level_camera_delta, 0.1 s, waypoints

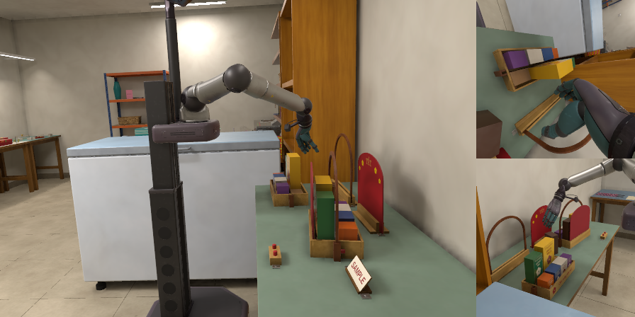R 323 253 1578, 50 86 4, -36 17 92, 78, tips 15 1 125, 21 93 126, 4 93 125, -13 94 121, -28 95 107. Base. Camera 523, -1 17 99, 100 5 0

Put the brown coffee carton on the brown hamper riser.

R511517463512527500499t500500500i500500500m500500501r500500500l500500500 B500500500
